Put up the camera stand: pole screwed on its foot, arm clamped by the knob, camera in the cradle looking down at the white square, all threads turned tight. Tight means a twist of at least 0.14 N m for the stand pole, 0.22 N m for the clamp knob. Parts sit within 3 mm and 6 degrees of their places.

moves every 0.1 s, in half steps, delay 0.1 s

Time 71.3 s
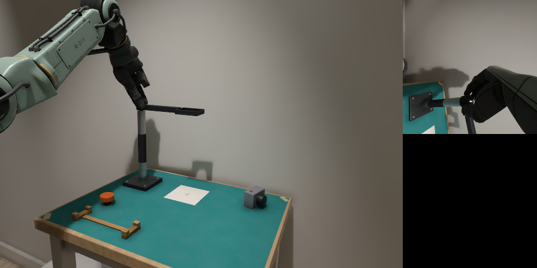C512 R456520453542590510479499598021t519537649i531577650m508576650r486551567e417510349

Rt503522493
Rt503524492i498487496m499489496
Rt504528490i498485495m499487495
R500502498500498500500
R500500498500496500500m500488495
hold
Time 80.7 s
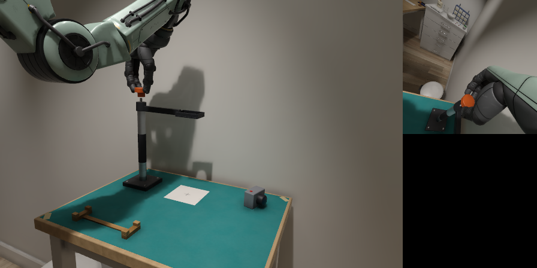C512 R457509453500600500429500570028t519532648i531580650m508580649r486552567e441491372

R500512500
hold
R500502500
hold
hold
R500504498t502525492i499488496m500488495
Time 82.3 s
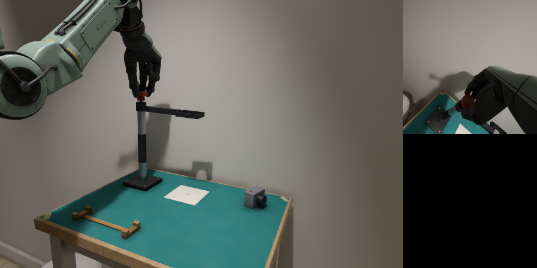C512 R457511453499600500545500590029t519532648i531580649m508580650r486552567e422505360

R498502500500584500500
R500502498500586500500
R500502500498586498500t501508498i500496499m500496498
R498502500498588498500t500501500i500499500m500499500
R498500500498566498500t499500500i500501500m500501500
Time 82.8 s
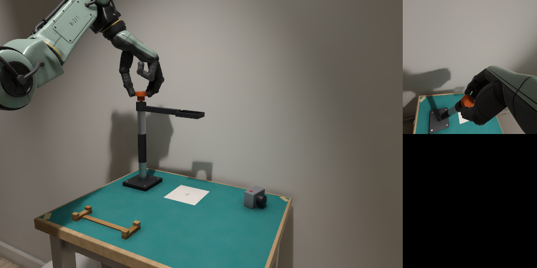C512 R457511453500600501596500528030t519531648i531580650m508580650r486552567e415500369

R500500500498498500500t500499500
R500502498498438500500t500499500i499501500m500501500
R502500496500414500500t500499500i500501500m500501500
R500498498502412500500t500496500i500505500m500505500
R500500500502414500500i500505500m500505500r500498505
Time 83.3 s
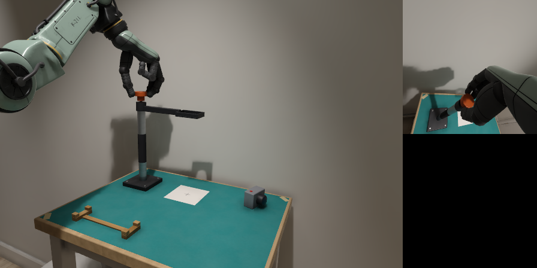C512 R457511453500600499574500567035t519529649i531584650m508583650r486552567e418504363

R500500502500414502500i500505500r500499506
R502498502500416502500i500501500r500499506
R502498500502416502500i500499500r500499507
R502498498502414502500
R502498500502414502500r500499505
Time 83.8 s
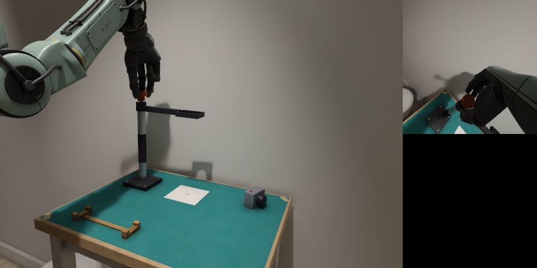C512 R457512453501600499502501600042t519526649i531587650m508587650r486549577e428503361

R502498502502414502500
R502498502502414502500t500502500i500498500m500497500
R502498502500412502500t500505500i500495500m500495500
R502498502500414502500m500495500
R502496502502444502500t500504500i500495500m500495500
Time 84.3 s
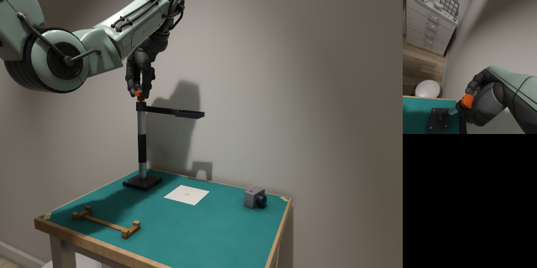C512 R457512453500600499428501569034t519530649i531583650m508583650r486549579e441492371

Rt500499500i500501500m500499500
Rt501509498i499496499m500496498r500500499
R500498498500500500500t502519495i499491498m500492497r500500496
Rt502523493i499489497m499490496
R500498500500504500500t502516496i499492498m500492497r500500496
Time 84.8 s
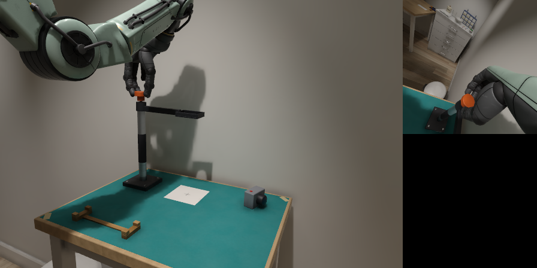C512 R457512453500600500422500563029t519533648i531581650m508580649r486549576e442490373

R498500498500534500500t502516496i499491498m500491497r500500497
R498500498500570500500r500500497
R498498498500586500500t502517496r500501497
R498500498500588500500t502519495i499490498m499490497r500501497
R498500500500586498500t503520494i498489497r500501497
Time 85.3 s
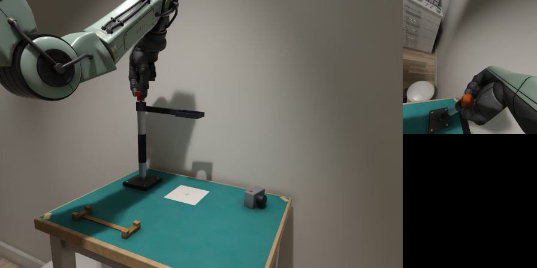C512 R457512453499600500472500596029t519533648i531581650m508580649r486550571e433500363

R498500500500586498500t503519495r500501497
R498500500500586500500t502518496i499491498m500491497r500501497
R498500500500584498500t502517496i499491498r500501498
R498500500498584498500t502516496i499492498m500492497r500501499
R498500500498584498500t502515496m500493497
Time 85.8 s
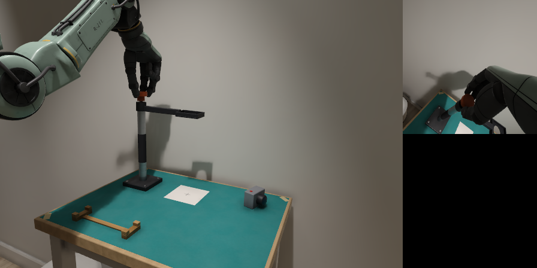C512 R457511453499600500550500586029t519532648i531581650m508580650r486551568e421505360

R498500500500584498500t502514497i499493498m500493498
R498500500500586498500t502511498i499494499m500495499
R498500502498588500500t501504499i500498499m500498499
R500500502498588500500t499500500i499500500m500500499
R500500502498542498500t500499500i500501500m500500499
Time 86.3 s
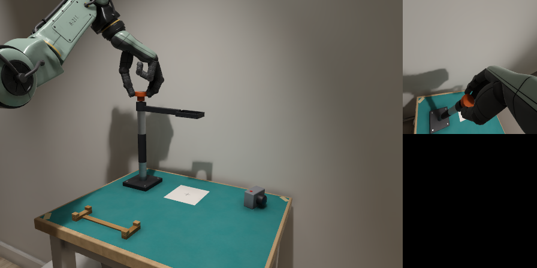C512 R457512453499600501598501522031t519531649i531581650m508581649r486552568e415500370

R500500500498470498500m500501500
R500500498500424500500t501499500i500501500
R502498496500414500500t500498500i500503500m500503500
R502500498500414500500t500495500i500505500m500505500r500499503
R500502502500416500500r500498507
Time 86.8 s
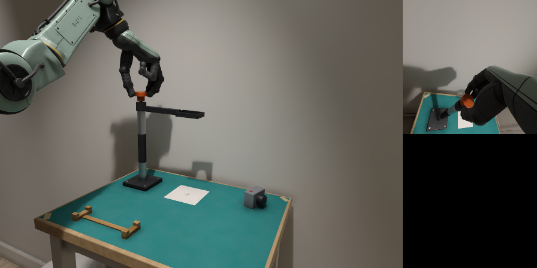C512 R457512453500600499569501572037t519528649i531585650m508584649r486551568e419504362

R500500502502418500500i500502500r500497508
R502500500502416502500t500499500r500498508
R502500498500414502500
R502500500500416502500r500500503
R502500502500416502500
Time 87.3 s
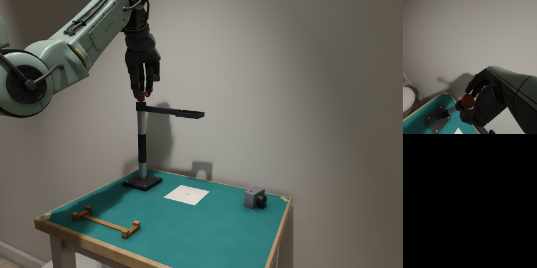C512 R457512453501600500496500600043t519525649i531587650m508587649r486548579e429502361

R502500502500414502500t500501500r500500501
R502498500500412502500t500504500i500496500m500497500
R502498500500412502500t500505500i500495500m500496500
R502498500500426502500t500505500i500495500m500496500
R500498500498460502500t500504500i500495500m500496500
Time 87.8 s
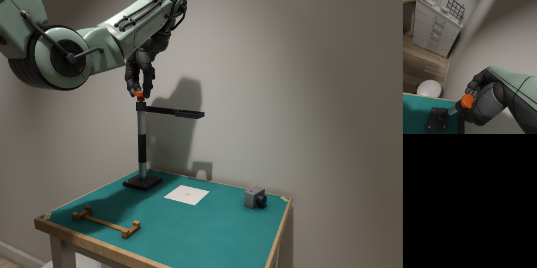C512 R458512453501600501426500567034t519530649i531583650m508583649r486548579e441491371

R500500500498502502500t500503500i500499500m500496500
R498500498500548500500t501507498i499496499m500498499r500500499
R498500496500580500500t502516496i499493498m499495498r500500497
R498500498500588500500t503522493i498489497m499491496r500500496
R498500500500588500500i499488497
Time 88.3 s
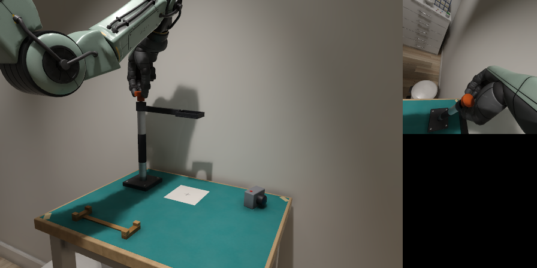C512 R457512453500600500462500593029t519533648i531582650m508581649r486548577e435498364

R498500500500586500500t503521494i498487497m500489497r500500497
R498498500500586498500t503521494r500500497
R498498500500586498500m500490497r500500497
R498500500500584498500t503520494i499488497m500491497r500501497
R498500500500584498500t503518495i499489497m500492497r500501497
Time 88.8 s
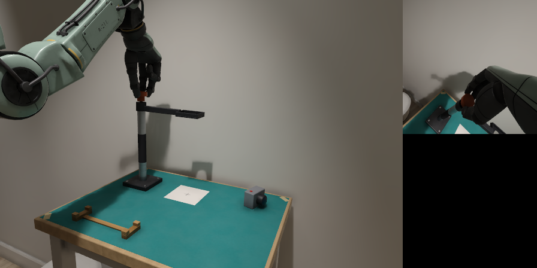C512 R457512453499600500542500591028t519533648i531581650m508580649r486549572e423505359

R498500502500584498500t503517496i499490498m500493498r500501497
R498500502498586500500t503516496i498491498r500501497
R498500502498588500500t502510498i499494499m500496499r500500499
R500500502498588498500t500502500i500499500m500499500r500500501
R500498502498576498500t500500499i500501500m500501500r500499502
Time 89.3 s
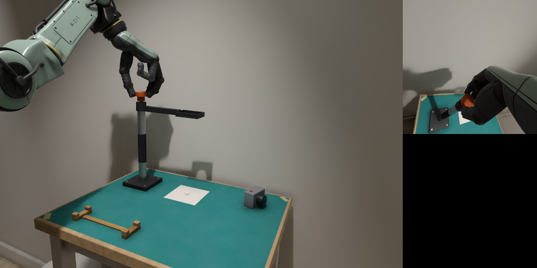C512 R457512453499600500595500532030t519532648i531581650m508580650r486550569e415501368

R498500500498514498500t500500499
R500500500498446500500t501500500i500501500m500501500r500500501
R502498498500418500500i500501500m500501500
R502498498502414500500t500496500i500504499m500504499
R502500500502414500500i500504500m500504500
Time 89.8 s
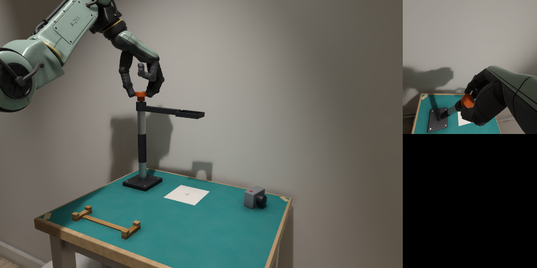C512 R457511453500600500576500565034t519530648i531584650m508583649r486549571e418504363

R500502500500416502500t500496500i500503500m500503500r500500501
R500502500500418502500r500499505
R502500500500418502500r500499506
R502498500502416502500r500499506
R502500500502414502500r500500504
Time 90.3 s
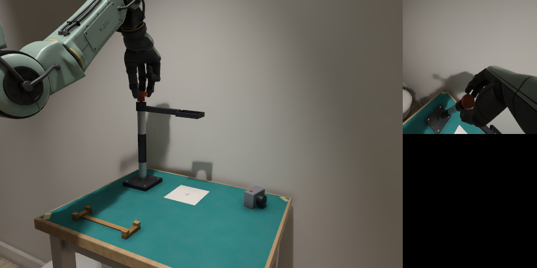C512 R457512453501600500506500600041t519526648i531587650m508586649r487548577e428503360

R502500500500414502500
R502500502500414502500t501501500i499498500m500499500r500500502
R502500502500412502500t501504500i499494500m500496500r500500501
R502498500498414502500
R502498500498440502500t500504500i500494499m500496500
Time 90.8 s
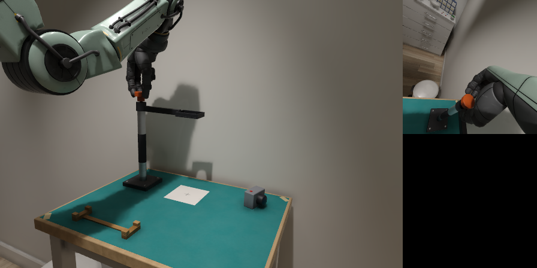C512 R457512453500600500430500571035t520529648i530583650m508583649r487548580e440492370

R500498500500476502500t500503500i500499499m500496500
R500498498500522500500t500503500
R500500498498564500500t500505499i500496499m500498499r500500499
R498500498500584500500t501514497i499491499m500494498r500500497
R498500498500588500500t503523493i498486497m499489496r500500496
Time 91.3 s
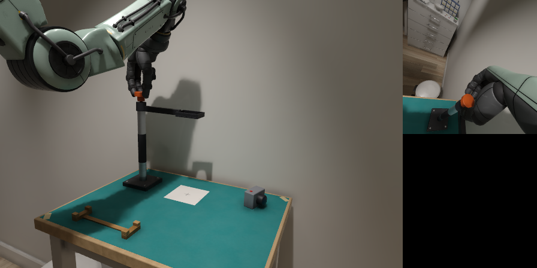C512 R457512453500600500453500588030t519531648i531581650m508581649r487548579e436497366

R498500498500586500500t504525492i498486496m499488495
R498500500500586498500t504524493i498485496m499487496r500500496
R500500500500586498500t504522494i498486497m500489496
R498498500500584498500t503521494i498487497r500500497
R498500500500584498500t503520495i498488497m500491497r500501497
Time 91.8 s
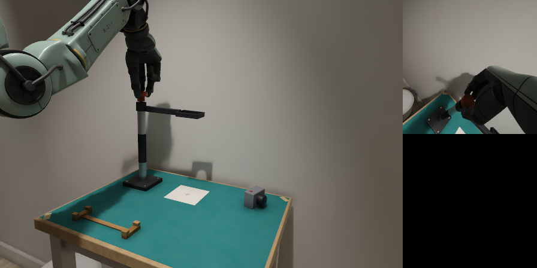C512 R457512453499600500533500594028t519532648i531580650m508580649r487548573e424505359

R498500500500584498500t503517495i499490497m500492497r500501497
R498500500498584498500t503515497i499491498m500493498r500501497
R498500500498586500500t502512497i499492498m500494498r500501497
R498500500498588500500t501506499i499497499m500497499r500500499
R498500502498588498500t499500500i499500500m499500500r500499502
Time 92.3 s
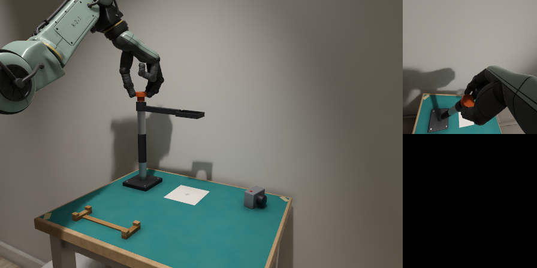C512 R457512453499600501591501540030t519531648i531580650m508580650r486550569e416502367

R498500502498554498500i500501500m500501500
R498500500498484500500t500500499i500501500r500500502
R500500498498430500500t501499500i500501500m500501500
R502500496500414500500t501498500i500502500m500501500
R502500498500414500500t500495500i500506500m500505500r500500501
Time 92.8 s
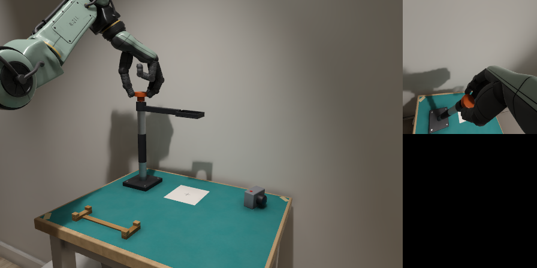C512 R457512453500600500582500557034t519529648i531583650m508582650r487549571e417503364

R500500500500414500500r500499504
R500500502502416500500t500497500i500503500r500499506
R502500500502418502500r500500506
R502500498500416502500i500499500r500500504
R502500500500414502500
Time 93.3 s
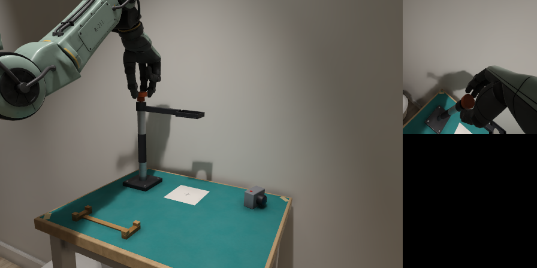C512 R457512453501600500515500599043t519525648i531588650m508587650r487549578e426504360

R502500502500414502500r500500501
R502500502500414502500
R502498502500414502500t501503500i500496500m500497500r500500501
R502498500500412502500t501504500i500494500m500495500
R502498500500420502500t500504500i500494500m500495500
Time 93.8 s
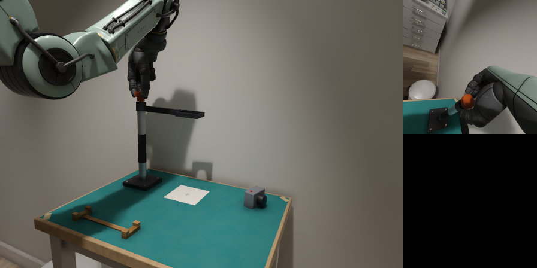C512 R457512453501600500437500578037t519527648i531584650m508584650r487548580e439494369

R502498500498454502500t500504500i500495500m500495500
R500498500498486502500i500498500
Rt500503500m500499500
Rt500504499i499495499m500498499r500500499
R500500498t501514497i499490497m500493497r500500497
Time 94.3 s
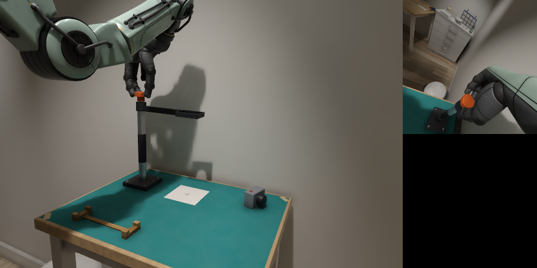C512 R457512453500600500422500563032t519530648i531582651m508581650r487548580e442490373

Rt503521494i498486496m500489495r500500496
R500500498500524500500t502518495m500490496
R500500498500560498500i498488497m500491497r500500496
R498500498500582498500t502517496
R498500498500588500500i498489497r500500497
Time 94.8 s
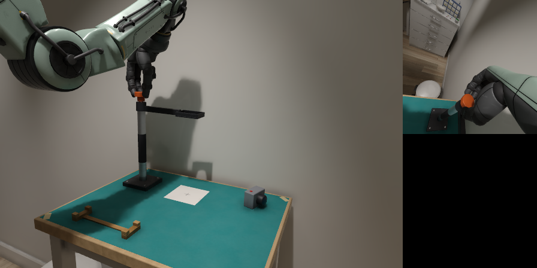C512 R457512453500600500452500588029t518532648i531580650m508580649r487548574e437497366

R500500498500586500500t503516496r500501497
R500500498500584500500t504515497i499490498m500492498r500501497
R498500498500584498500t503514497r500501497
R498500498500584498500r500501497
R498500500500582498500t502512497i498491498m499493498
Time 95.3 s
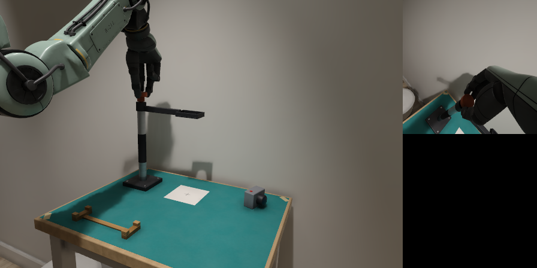C512 R457512453499600500530500595029t519532648i532580650m508580650r487550569e424504359

R498500500500582498500t502510498i498492498m499494498r500501498
R498500500498584498500t502509498i498493498m500495498r500502499
R498500500498586500500t502508498i499494498
R498502500498586500500t501504499i499497499m500498499r499500500
R498500500498588498500t500501500i500500501m499500500r500499501
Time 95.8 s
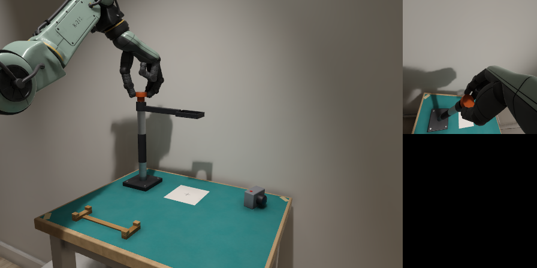C512 R457512453499600500590501544030t519530648i531580650m508579650r486552568e416502366

R496500500498566498500t499500500i500501500m499501500
R498500502498498498500m500501500
R500500500498438500500t500499500i500501500m500501500
R502500496500416500500i500501500
R502500498502412500500t501495500i500505500m500505500r500499500
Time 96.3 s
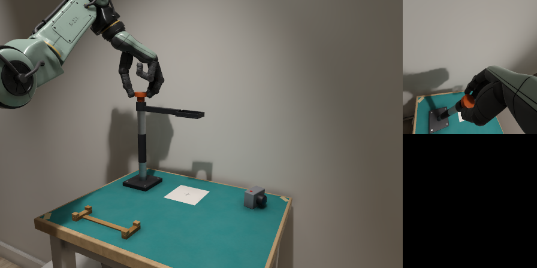C512 R457512453500600499584500554033t518529648i532583651m507582650r486551568e416503365

R500500500500414500500t501495500i499507499m501506500r500498505
R500500502500416502500t501497500i499505499m501504500r500498507
R502500502502416502500i499501500r500498507
R502500500502418502500i500499500r500500506
R502498498500418502500r500500504
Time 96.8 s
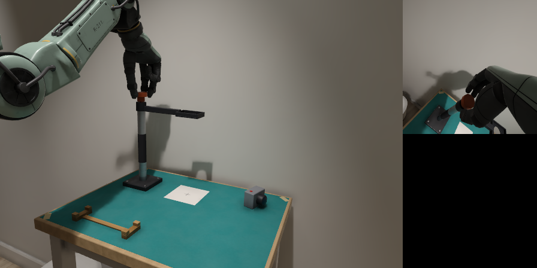C512 R457512453500600499519500598043t519525648i530588650m508587650r487548577e425504359

R502498500500416502500i500499500r500500503
R502498502502414502500
R502500502502414502500t500501500i500498500m500498500r500500501
R502498500500412502500t500504500i500495500m500495500
R502498500500414502500i500495500m500495500
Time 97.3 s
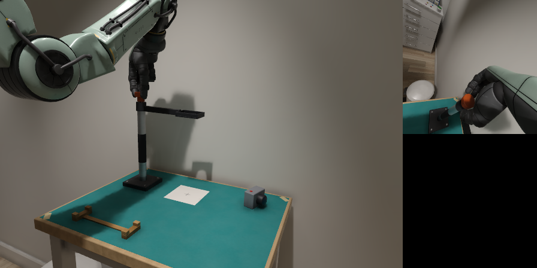C512 R457512453500600500441500581039t520527648i531585650m508585650r487548580e438495368

R502498502500442502500t500504500i500495500m500495500
Rt500503500i500499500m500499500
R498498498500528500500t500503501m500501500
R498498496500568500500t500502499i500497499m500498499
R498498496500584500500t501512497i499492498m499492497r500500498
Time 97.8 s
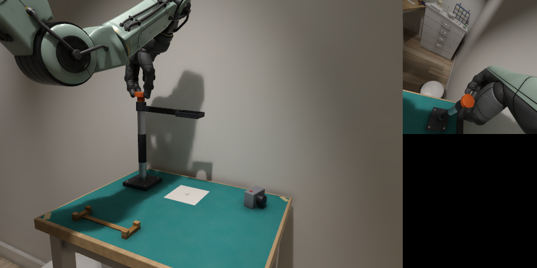C512 R457512453500600500441500580032t519531649i531582650m508582650r487548580e439495368

R500500500500586500500t502521494i499487497m499487496r500500496
R500500500500586498500t502522494i498487497m499486496
R500500500500584498500t502522494i498487497m500486496r500500496
R500500500500582500500i498488497m500487496r500500497
R500500498500582500500t502520495i499490497m500489496r500500497
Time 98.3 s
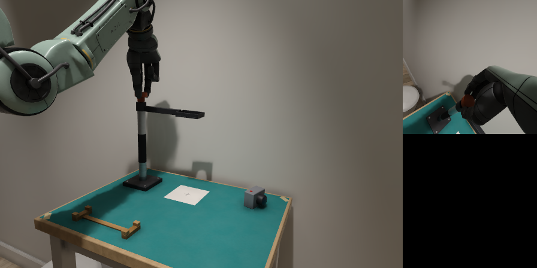C512 R457512453499600500518500598028t519532648i531579650m508580650r487548574e426504360

R500500498500582498500t502517496i499491498m500490497r500501497
R500500500498582498500t501514496i499492498m500491497r500501497
R500500500498584500500t501512497i498494498m499492497r500501497
R500502498500586500500t501509498i499495499m499494498r500501497
R498500498498586498500t500505499i499498499m500497499r500500499
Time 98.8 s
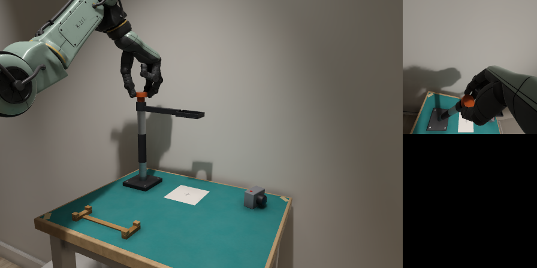C512 R457512453499600501584500555029t520531648i531580650m508580650r487550570e417503364

R498500500498588498500t499500500i501500500m501500500r500499502
R500500500498554498500t499500500m501501500
R500500498498482500500t500499500i500501500r500500502
R500500498500430502500m500501500
R502500496500414500500t500498500i499502500m500502500
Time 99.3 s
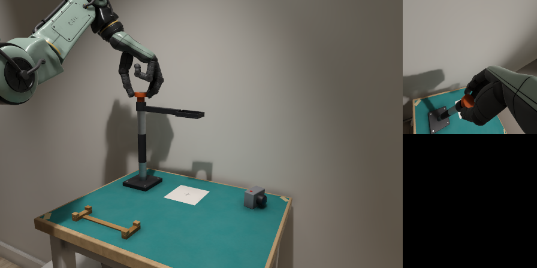C512 R457512453500600500591501542033t520530648i532582650m509582650r487549572e416502367

R502500498500412500500t500495500i500506500m500507500r500500501
R500500502502414500500i499506500m499505500r500499504
R500500502502414502500t500497500r500499506
R502500500502416502500i499500500m500500499r500500506
R504498500502418502500r500500504
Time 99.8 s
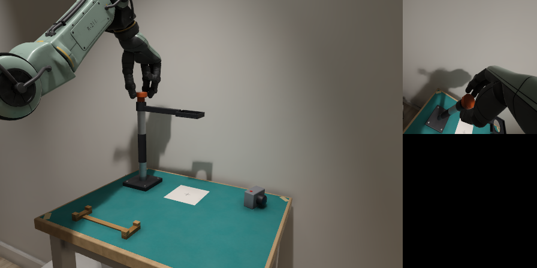C512 R457512453500600499532501595043t520525648i531588650m508587650r487548577e424505359

R502498500502418502500
R502498502502416502500
R502498502500414502500
R502498500500412502500t500502500i500497500m500498500
R502498500502412502500t500504500i500494500m500496500
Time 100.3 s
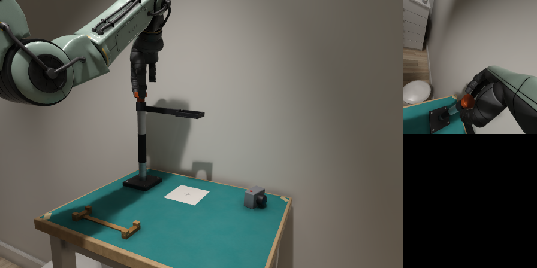C512 R457512453501600499453501588042t520526648i530586650m509587649r487548579e436497366

R502498502502418502500t500504500m500496500
R502496502500448502500t500504500i500495500m500496500
R500496500500488502500t500503500i500499499m500496500
R500498498500536500500t500503500i500499499m500496500
R500500498500572500500i500496499m499499499
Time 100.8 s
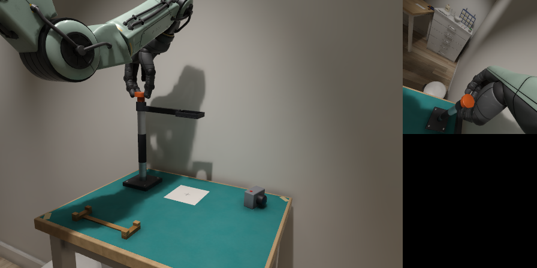C512 R457512453500600500431500572032t519530649i531582650m509581650r487548579e440492370

R498500496500586500500t501512497i499491498m499495498r500500498
R498500498500588500500t503522494i499487497m499490496r500500496
R500500500500586498500t503524493i498486497m500488496
R500500500500584498500i498485496m500488496r500500496
R498500500500582498500i498486497r500500497
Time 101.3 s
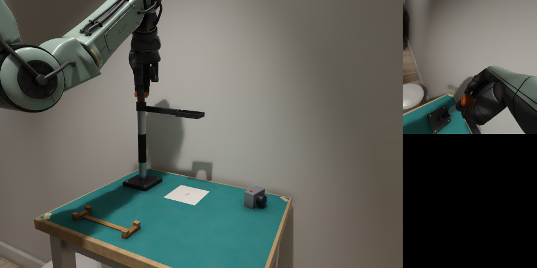C512 R457512453499600499506501600028t519532648i531580650m508580649r487548575e428503360

R498500500500582498500t503521494i498488497m499490497r500500497
R500500500500582498500t503519495i498489497m499491497r500501497
R498500500500582498500t503517495i498490497m500492497r500501497
R498500500498584498500t503515496m500494498r500501497
R500500500498584498500t502512497i499493498m500495498
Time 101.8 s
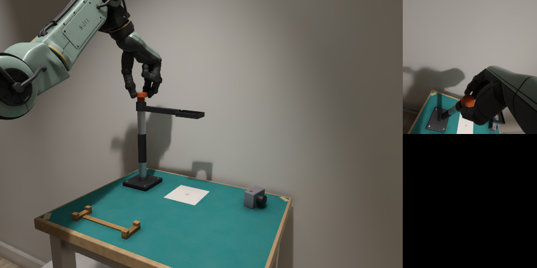C512 R457512453499600500576500566029t519532648i531580650m508580649r487549570e418504362

R498500500498586500500t501505499i500497499m500498499r500500501
R498500500500588500500t499500500i500500501m499500500
R500500500500542498500t500499500i500501500m500501500
R500500500498468498500
R500500498498422500500t500499500i500501500m500501500
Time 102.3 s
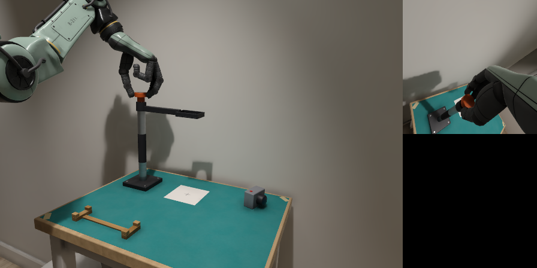C512 R457512453500600500595500530032t519530648i531582650m508581649r487549571e415501369

R502498498500412502500t500498500i500502500m500502500
R502500498500412502500t500495500i499506500m500505500r500499502
R500500500502414500500t500496500r500499505
R500500502502416500500i500503499r500499506
R502500500502418502500r500500506
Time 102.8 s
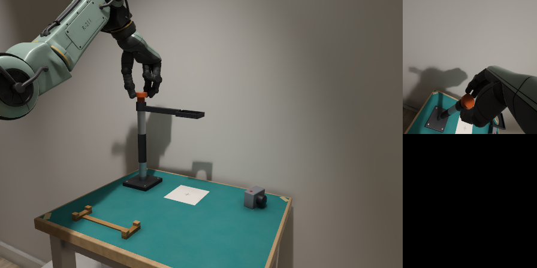C512 R457512453501600499543500590042t519526648i530588650m508586650r487548576e422505359

R502498500502418502500i500499500
R502498500500418502500
R502498502500416502500r500500501
R502500502502414502500
R502500500502412502500t500503500i500497500m500497500
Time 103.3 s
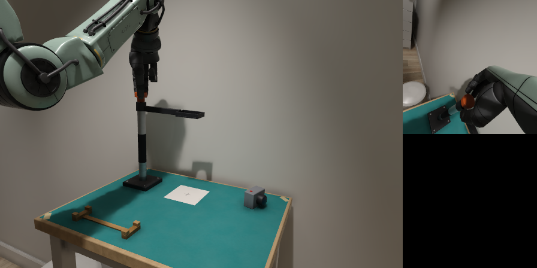C512 R457512453501600500465501594042t519526648i531587650m508587650r487548579e434499364

R502498500500412502500t500504500i500495500m500496500
R502496502500422502500t500504500i500495500m500496500
R502496502500456502500t500504500i500495500m500496500
R500498500t500503500i500499500m500496500
Rt500503500
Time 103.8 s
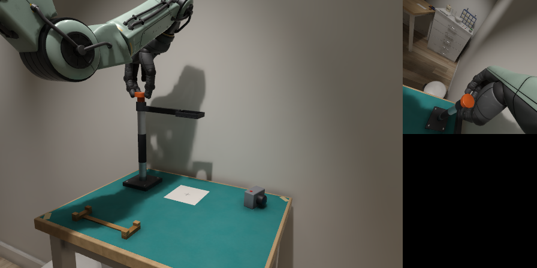C512 R457512454500600500422500563032t519530648i531582650m508581650r487548580e442490373

R500498498500500500500t501505499i500495499m500498499
R500500498t502514497i499490498m500494498r500500497
R500500500500510500500t502515496m500493497r500500496
R500500498500546500500
R500498498500576500500t502512497i499492498m500495498r500500497
